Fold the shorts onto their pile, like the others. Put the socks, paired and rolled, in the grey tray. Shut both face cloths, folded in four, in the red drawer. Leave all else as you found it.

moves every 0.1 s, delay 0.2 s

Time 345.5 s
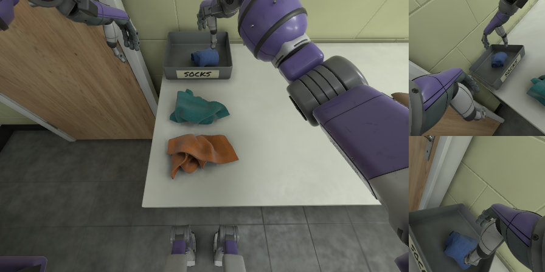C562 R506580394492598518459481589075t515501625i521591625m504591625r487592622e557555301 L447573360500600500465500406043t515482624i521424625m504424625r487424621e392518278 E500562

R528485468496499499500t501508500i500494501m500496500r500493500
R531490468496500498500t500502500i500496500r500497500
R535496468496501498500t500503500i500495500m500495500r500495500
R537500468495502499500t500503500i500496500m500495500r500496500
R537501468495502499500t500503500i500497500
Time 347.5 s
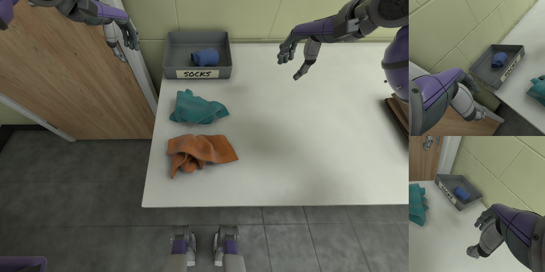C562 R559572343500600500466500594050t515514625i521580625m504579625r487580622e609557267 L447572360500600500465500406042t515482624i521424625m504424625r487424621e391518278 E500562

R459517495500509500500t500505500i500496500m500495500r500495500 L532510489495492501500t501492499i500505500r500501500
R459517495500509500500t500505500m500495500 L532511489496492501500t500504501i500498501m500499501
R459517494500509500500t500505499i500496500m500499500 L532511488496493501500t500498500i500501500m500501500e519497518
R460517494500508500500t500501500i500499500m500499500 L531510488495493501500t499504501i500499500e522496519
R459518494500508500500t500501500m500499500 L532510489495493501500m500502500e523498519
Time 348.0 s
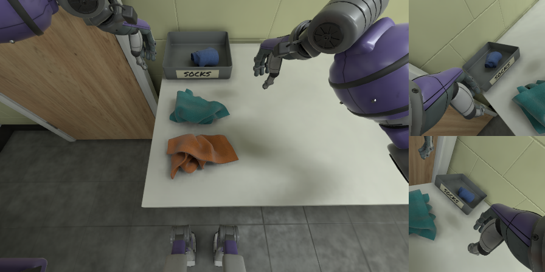C562 R540581340500600500480500598034t515522625i521571625m504571625r487571622e598565274 L462577354499600493477493403031t516474623i521429625m504427625r487428621e398518286 E500562

R462523494500510500500 L528518491495495501500
R468527494500511500500 L522527494496498501500t500501500
R479521495500507500500 L514523496497500500500
R491509498500503500500
R498502499 L501501500500500500500
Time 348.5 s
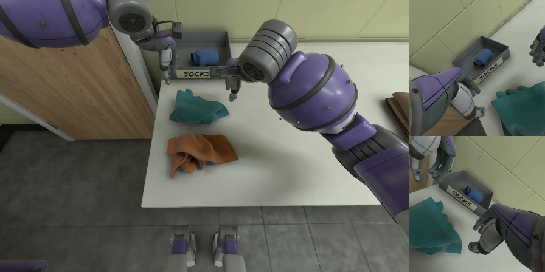C562 R520592337500600500498500600031t515524625i521570625m504570625r487570622e582575280 L477586348497599484487484402035t515478624i521428625m504428625r487428621e410519295 E500562

hold
hold
R501507500 L501506500499498500500
R500515500 L503514499498495500500
R500520499 L504520498498494500500
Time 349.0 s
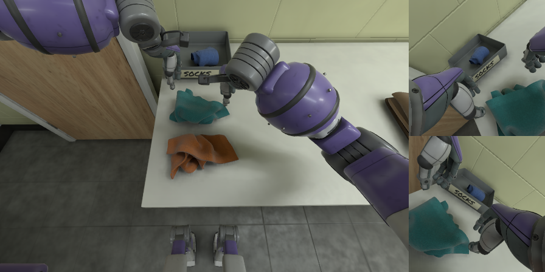C562 R517594337500600500500500600031t515524625i521570625m504570625r487570622e579576280 L478588348497598483486483402035t515478624i521428625m504428625r487428621e411520296 E500562

R499521499 L504521498498493500500
R500520500 L503518498499495500500e507506504
R500515500 L501514499
R500512500 L500513500
R500512500 L500513500
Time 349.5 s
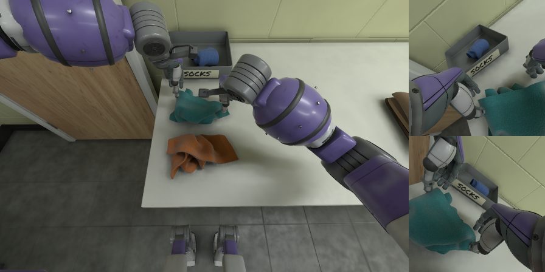C562 R517604336500600500500500600031t515524625i521570625m504570625r487570622e580580276 L480598347499598479496479402035t515478624i521428625m504428625r487428621e414525298 E500562

R500509500 L500508500
hold
hold
hold
Rt500505500i500495500m500495500r500495500 L500500499t500495500i500504500m500505500r500505500
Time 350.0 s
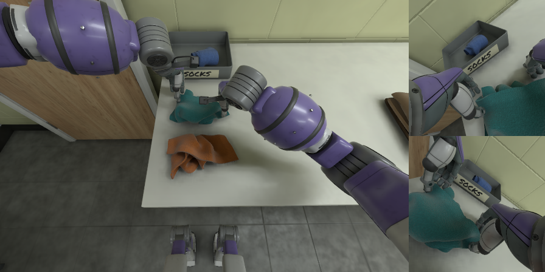C562 R517609336500600500500500600030t515524625i521570625m504570625r487570622e580581274 L480603347499598480496480402035t515478624i521428625m504428625r487428621e415527299 E500562

R500500499
R500500498t500506500i500495500m500495500r500495500 L500500498501500500500i500505500m500505500r500505500
Rt500505500i500495500m500495500r500495500 Lt500496500i500505500m500505500r500505500
R500501499t500505500i500495500m500495500r500495500 L500501498t500496500i500505500m500505500r500505500
R500501499t500505500i500495500m500495500r500495500 L500501498501500500500t500496500i500505500m500505500r500505500
R500501498t500505500i500494500m500495500r500495500 Lt500496500i500505500m500505500r500505500
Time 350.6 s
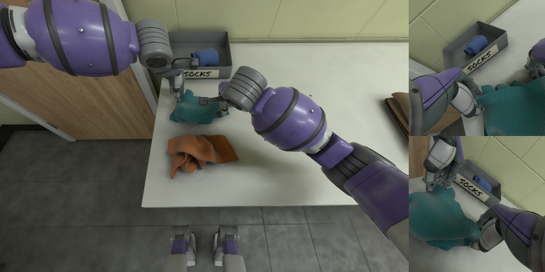C562 R517609336500600500500500600017t515531625i521563626m504563625r487563622e580581274 L480603346499598481496481402022t515472624i521435625m504435625r487435621e415528298 E500562

Rt500506500i500494500m500495500r500495500 L500500499501500500500t500496500i500505500m500505500r500505500
R500501499t500506500i500494500m500495500r500495500 L500500498t500496500i500505500m500505500r500505500
Rt500506500i500494500m500495500r500495500 L500501498501500500500t500496500i500505500m500505500r500505500
Rt500506500i500494500m500495500r500495500 Lt500495500i500505500m500505500r500505500
R501501500t500508499i500492498m500494500r500494500 Lt500495500i500506500m500505500r500505500
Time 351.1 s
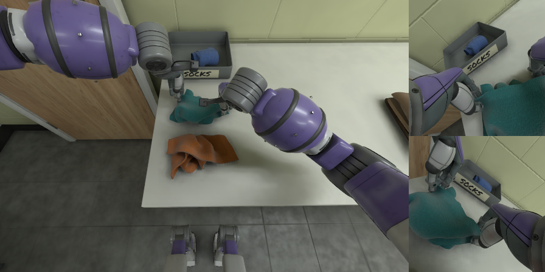C562 R517609335500600500500500600003t515537625i521555626m504555625r487556622e580581273 L480603345500598482496482402009t515466624i521442626m504443625r487443621e414528298 E500562

Rt500504499m500493500r500494500 Lt500495500i500506500m500505500r500505500
Rt501512496i499491497m501496498 Lt500494500i500507499m500506500r500505500
Rt502528489i498482493m501491495 Lt500492500i499508498m500506500r500505500
Rt505542479i497475488m501488492 Lt500492499i499505498m500502499
R500501500t506546475i498472486m501486492 L500499500t502478492i498513495m501506496
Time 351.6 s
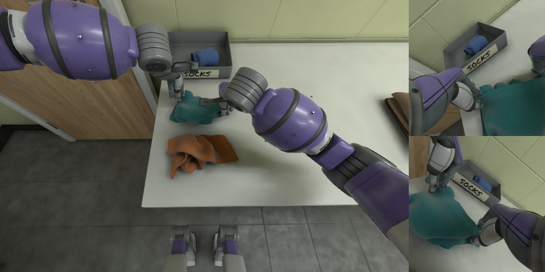C562 R517608335500600500500500600001t515536626i521552626m504552627r487548622e581581273 L480603345500598483496483402001t515464626i522447626m504450627r487450622e414528298 E500562

R502494500 L498492500501500500500t504464483i497522490m501511494
R504483501t507545475e504492506 L496483499503500500500t506455474i496529485m502514492
R505476501e505489509 L496477499505500500500t506458475i496529485m502510494
R506474501 L496475499505500500500m502507496
R506475501 L495477499504500500500t506461477
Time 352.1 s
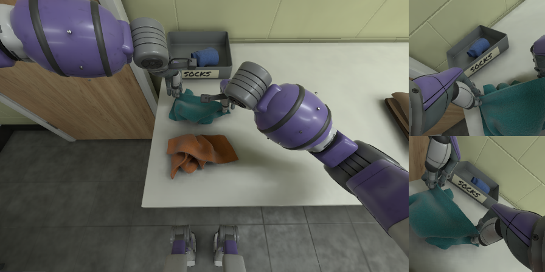C562 R519604335500600500500500600000t515538626i522552626m506552626r487547622e581580274 L479598345500599486496486401000t514457624i523447626m504457623r487453622e412527297 E500562

R506474502 L495476499504500500500
R504482501m499487492 L496483499503500500500e495491496
R503493500 Le498494498
R502499500
L498501501500499500500
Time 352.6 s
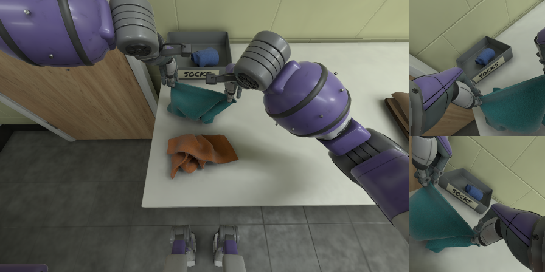C562 R521592336500600500500500600000t515538626i522552626m507551625r487547622e582576279 L478587345500600493496493400000t515457624i523447626m504457623r487453622e408521294 E500562

hold
hold
R503483504504498500500m497488494 L500484500505502500500
R505464508509495501500 L501468500510504500500
R506454510511494501500 L502460499513504499500t506462477e490485491
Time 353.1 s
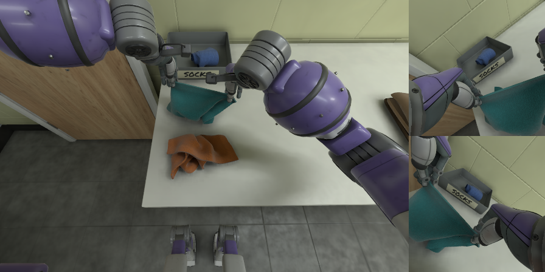C562 R521592336500600500500500600000t515538626i522552626m508550625r487547622e582575279 L478587345500600494496494400000t515457624i523447626m504457623r487453622e408521294 E500562

R506456509511494501500 L502462499512504499500e490485491
R506456509511494501500m499488493 L501462499512505499500e490485489
R506457509511494501500 L501462500512505499500
R505459509510496501500 L501459501513503499500
R504462508509498501500e505483508 L501456503513502499500
